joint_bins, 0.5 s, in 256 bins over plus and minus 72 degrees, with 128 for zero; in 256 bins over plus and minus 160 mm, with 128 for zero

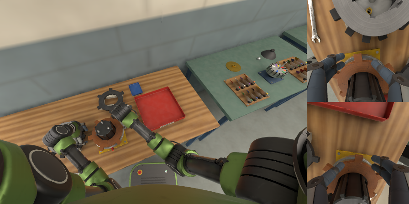R joints -51 15 91 -8 -69 -165, 424 190 948, -5 1 -100, -80 -60 4, 64, tips 0 -41 146, 12 40 146, -12 40 147. L joints 46 -15 123 27 -80 141, 338 419 943, -2 -4 -100, 100 7 -3, 63, tips 0 41 146, 12 -39 146, -12 -39 147. Torso joints 728. Base. Camera 101 0 1718, 52 -2 -85, -3 -100 0

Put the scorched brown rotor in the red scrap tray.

128 128 127 128 129 128 119 128 131 128 128 125 129 128 125 128 127 128 126 127 128 128 117 128 124 128 128 131 128 128 131 128 128 128 128 128
